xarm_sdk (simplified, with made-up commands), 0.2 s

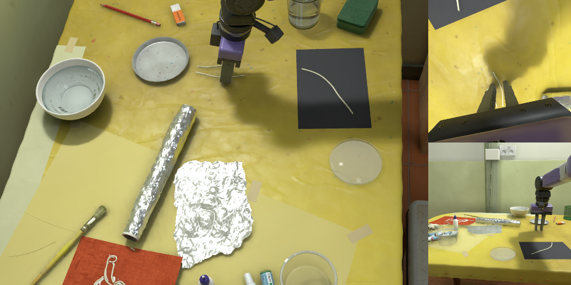R 359 743 757, 0 20 -98, -100 0 0, 20. Camera -418 543 1789, 49 17 -85, 15 -98 -10
arm.set_servo_cartesian([359.4, 742.8, 757.0, -180.0, 11.3, -90.1])
arm.set_gripper_position(155)

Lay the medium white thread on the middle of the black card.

arm.set_servo_cartesian([359.0, 743.0, 753.3, -180.0, 11.3, -90.1])
